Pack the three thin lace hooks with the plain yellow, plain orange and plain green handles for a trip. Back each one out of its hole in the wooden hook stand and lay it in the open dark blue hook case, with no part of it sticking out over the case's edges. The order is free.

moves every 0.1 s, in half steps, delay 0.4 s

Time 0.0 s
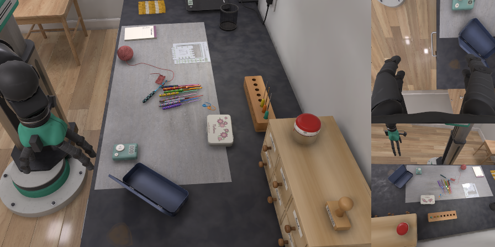C547 R419651359500600500600500505126t518426647i518574647m482574647r482426647e401590377

hold
R509500496496500500500
R523500492491498500500
R540498486484496498500
R556496479479494496500
R573492476472494495500
R588488476466492493500
R599482482464492492500
R608476486463490490500
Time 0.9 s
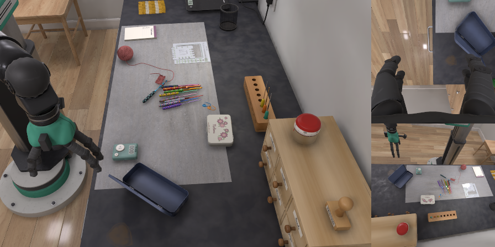C547 R425651357501600491600500507126t518426647i518574647m482574647r482426647e405590378

R614470495464490488500
R614466506466490487500
R610466516468490488500
R610464525471490489500
R608466535474490490500
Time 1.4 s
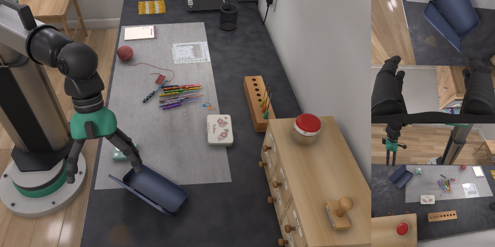C547 R452646350509591461599497516126t518426647i518574647m482574647r482426647e423590388

R605470547478490490500
R601474558482490490500
R596480567488490492500
R591486575491490495500
R585492582494490496500
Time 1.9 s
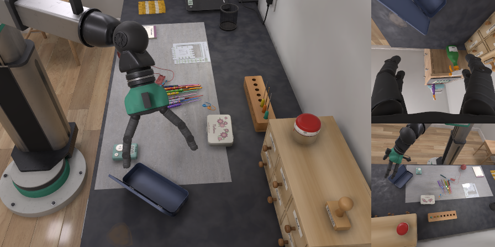C547 R483637356522576439596493526126t518426647i518574647m482574647r482426647e445590403

R581494587497490497500
R578496590499490498500
R574496592499490498500
R573496594499490498500
R568500599499492498500
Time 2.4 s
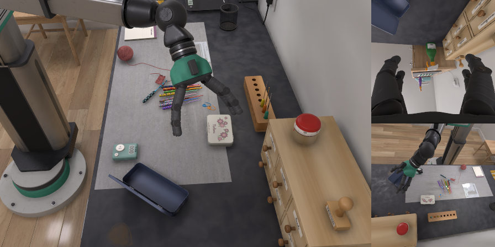C547 R508632376532569435593491536126t518426647i518574647m482574647r482426647e463590423

R565500600500492500500
R561502602501490502500
R556504604501492502500
R551504609502492504500
R547506610502492504500
